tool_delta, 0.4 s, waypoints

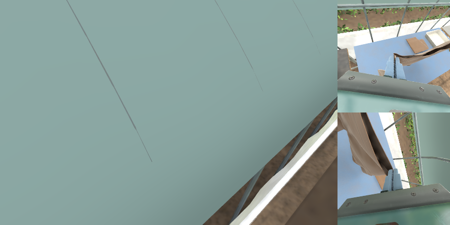R 151 532 1254, 50 67 -54, 38 -74 -56, 2. L 425 527 1472, 10 63 -77, -99 1 -13, 3. Base. Camera 1065, 1 66 75, 100 -2 0

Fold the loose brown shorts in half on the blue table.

R499478471506506504498 L481515474480500517497 B500500500
